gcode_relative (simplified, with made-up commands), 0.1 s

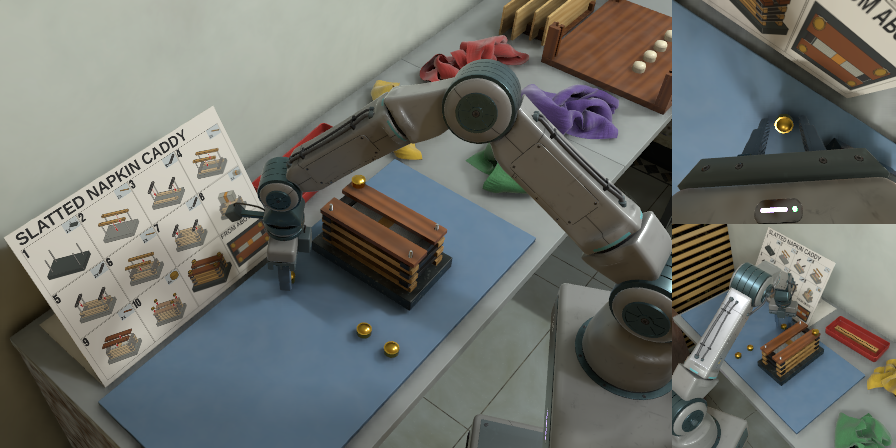R 649 -58 33, 1 1 -100, 16 -99 -1, 42. Base. Camera 350 760 1091, 17 -66 -73, -97 -24 0

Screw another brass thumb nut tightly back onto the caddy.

G4 P0
